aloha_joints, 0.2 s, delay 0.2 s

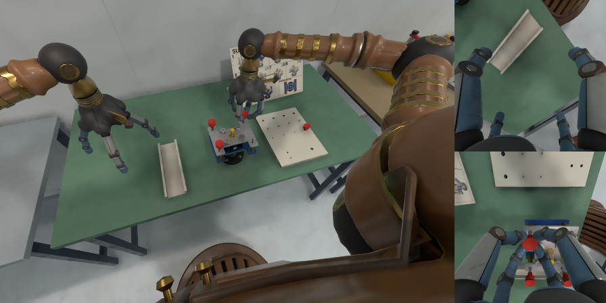R joints 60 90 -94 116 87 -86 -76, 611 -294 194, 0 0 -100, -67 75 0, 24, tips 0 -22 178, 22 0 177, 0 21 177, -21 0 178. L joints 48 89 -87 118 -90 93 -113, 593 167 245, 0 0 -100, -100 6 0, 195, tips 0 110 179, 110 0 179, 0 -110 179, -109 0 179. Torso joints 358. Camera 104 -26 770, 52 -20 -83, -35 -94 0
[0.832, 1.554, -1.525, 2.066, -1.568, 1.617, -1.964, 1.00, 0.000, 0.110, 0.179, 0.110, 0.000, 0.179, 0.000, -0.110, 0.179, -0.109, 0.000, 0.179, 1.054, 1.563, -1.649, 2.018, 1.524, -1.500, -1.333, 0.12, 0.000, -0.022, 0.178, 0.022, 0.000, 0.177, 0.000, 0.021, 0.177, -0.021, 0.000, 0.178, 0.358]

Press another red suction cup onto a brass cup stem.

[0.831, 1.554, -1.525, 2.065, -1.568, 1.617, -1.964, 1.00, 0.000, 0.109, 0.179, 0.109, 0.000, 0.179, 0.000, -0.110, 0.179, -0.109, 0.000, 0.180, 1.054, 1.554, -1.658, 2.018, 1.512, -1.495, -1.332, 0.04, 0.000, -0.002, 0.166, -0.003, -0.002, 0.162, 0.000, -0.004, 0.162, 0.005, -0.001, 0.160, 0.358]
